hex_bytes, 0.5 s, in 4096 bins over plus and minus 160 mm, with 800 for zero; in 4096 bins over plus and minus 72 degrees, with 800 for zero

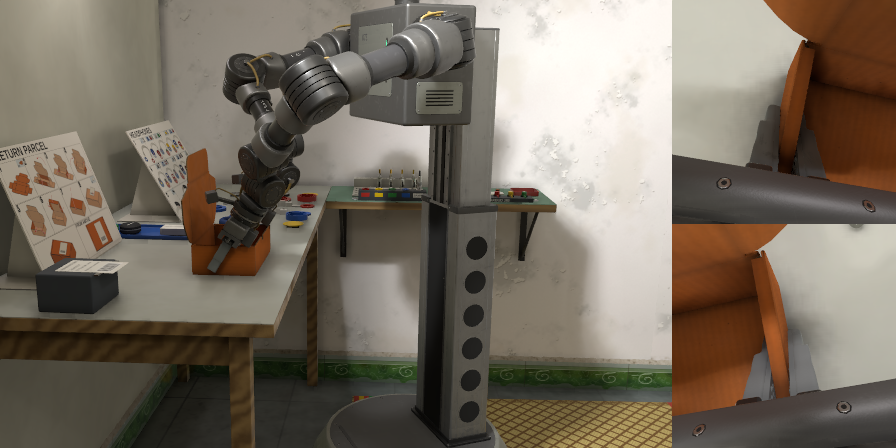R -243 434 1743, -53 85 3, 6 0 100, 9. L -265 435 1534, -53 85 2, 6 2 100, 9. Base. Camera 459, 0 22 98, 100 0 0

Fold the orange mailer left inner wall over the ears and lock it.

88680F6AE8027FC803B4E8E680C6887FF7EE809AC2800800800
